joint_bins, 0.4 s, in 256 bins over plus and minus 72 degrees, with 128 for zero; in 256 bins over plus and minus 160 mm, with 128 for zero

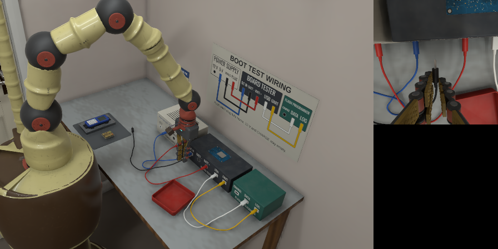R joints 11 12 40 95 1 33 -22, 532 -95 87, 0 1 -100, 17 -98 -1, 10. Torso joints 238. Base. Camera -39 -1039 1065, 42 69 -59, 88 -47 8

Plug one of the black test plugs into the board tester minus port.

129 135 128 122 127 126 127 0 128 128 128 128
